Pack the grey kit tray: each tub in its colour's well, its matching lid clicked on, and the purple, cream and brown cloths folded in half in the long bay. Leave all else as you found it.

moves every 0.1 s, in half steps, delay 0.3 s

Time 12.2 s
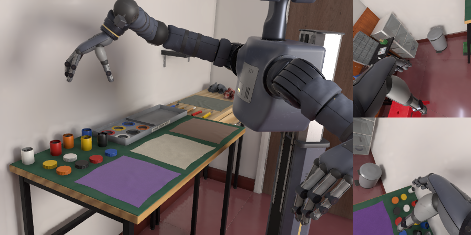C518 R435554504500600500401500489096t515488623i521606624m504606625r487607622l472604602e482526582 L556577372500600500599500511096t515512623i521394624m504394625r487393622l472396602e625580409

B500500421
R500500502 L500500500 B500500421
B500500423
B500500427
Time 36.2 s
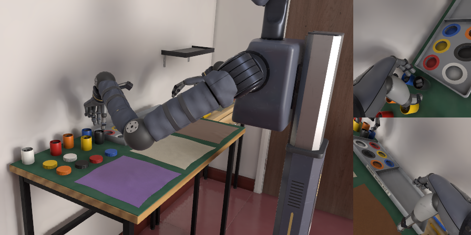C518 R514607646471596502405471508096t515488623i521606624m504606625r487607622l472604602e628549658 L426616569500600500550500413053t515487625i524419625m506419626r490460566l478461559e475591481

L499500503500508500500e495490498
Le497492497
hold
hold
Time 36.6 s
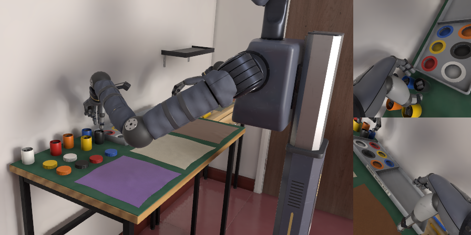C518 R514607646471596502405471507096t515488623i521606624m504606625r487607622l472604602e628549658 L426616570500600500542500409053t515487625i524419625m506419626r490460566l478461559e474589482

hold
L500504500
L500510500
L500516500
L500520500
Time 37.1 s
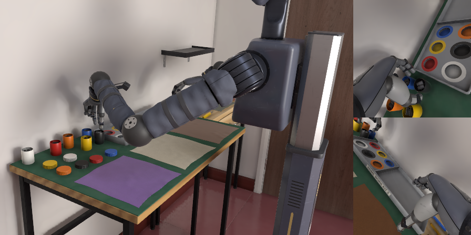C518 R514607646471596502405471507096t515488623i521606624m504606625r487607622l472604602e627549658 L426616570500600500542500409053t515487625i524419625m506419626r490460566l478461559e474589482

L500524500
L501528502
L501526502
L500522500
